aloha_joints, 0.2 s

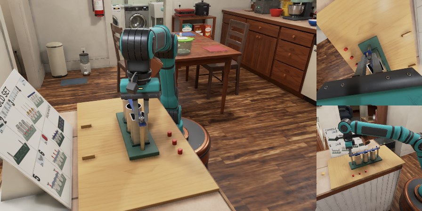R joints 10 24 57 0 99 167, 867 -147 154, 0 1 -100, 5 -100 -1, 17. Base. Camera 1549 -105 537, -89 1 -45, 2 100 -1
[0.181, 0.417, 0.996, 0.004, 1.729, 2.914, 0.15, 0.000, 0.000, 0.000]

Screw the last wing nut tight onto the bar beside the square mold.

[0.181, 0.417, 0.996, 0.005, 1.730, 2.914, 0.27, 0.000, 0.000, 0.000]
